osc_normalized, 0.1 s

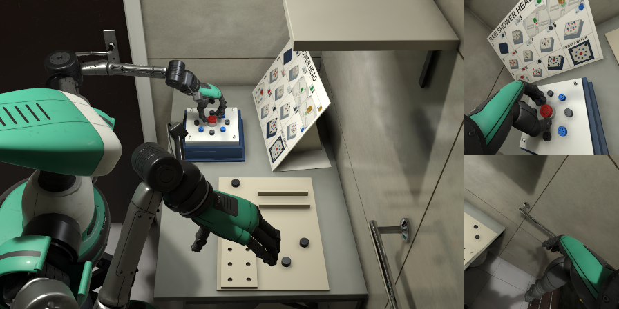R 439 -272 485, 0 0 -100, 100 0 0, 96, tips 15 -12 123, 21 106 124, 4 106 125, -13 107 122, -28 104 102. L 380 516 111, 1 2 -100, -86 -51 -2, 34, tips 16 -22 124, 24 -71 125, 6 -71 125, -10 -42 57, -22 -41 52. Base. Camera 427 -762 1154, 1 72 -69, 100 -1 1

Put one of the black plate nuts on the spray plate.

[0.000, 0.000, 0.000, 0.000, 0.000, 0.000, -1.00, 0.000, 0.000, 0.000, 0.000, 0.000, 0.000, 0.000, 0.000, 0.000, 0.000, 0.000, 0.000, 0.000, 0.000, 0.000, 0.001, -0.001, 0.017, 0.000, 0.000, 0.000, 0.25, 0.000, 0.000, 0.000, 0.000, 0.000, 0.000, 0.000, 0.009, 0.000, 0.000, -0.002, -0.007, 0.005, 0.009, 0.025, 0.000, 0.000, 0.000]
